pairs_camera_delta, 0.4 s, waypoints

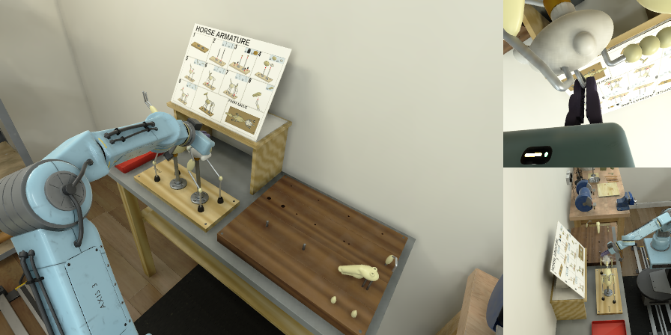R -146 -100 881, 41 -8 91, -75 -59 28, 4. Base. Camera 714, 6 -79 -61

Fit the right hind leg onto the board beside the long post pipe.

position x=+0 y=+8 z=+6 rotation rx=+0.0 ry=-1.1 rz=-0.9 grip=-4 | base forward=+0 left=+0 turn_left=+0.0
